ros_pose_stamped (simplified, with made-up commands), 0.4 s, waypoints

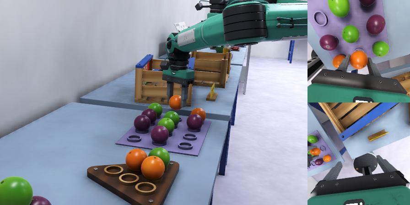R 576 52 265, 0 0 -100, 0 -100 0, 110. L 599 338 77, 0 -1 -100, 96 -27 0, 53. Camera 70 1473 415, 46 -85 -27, -87 -49 4
right_pose: {position: {x: 0.5760, y: 0.0518, z: 0.2654}, orientation: {x: 1.000, y: 0.000, z: -0.001, w: 0.001}}
right_gripper: {position: 0.1100}
left_pose: {position: {x: 0.5988, y: 0.3376, z: 0.0768}, orientation: {x: 0.798, y: 0.603, z: -0.004, w: 0.001}}
left_gripper: {position: 0.0531}

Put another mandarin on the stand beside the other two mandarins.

right_pose: {position: {x: 0.5757, y: 0.0519, z: 0.2652}, orientation: {x: 1.000, y: 0.000, z: -0.001, w: 0.000}}
left_pose: {position: {x: 0.5770, y: 0.4170, z: 0.1168}, orientation: {x: 0.798, y: 0.603, z: -0.001, w: 0.002}}
left_gripper: {position: 0.0508}
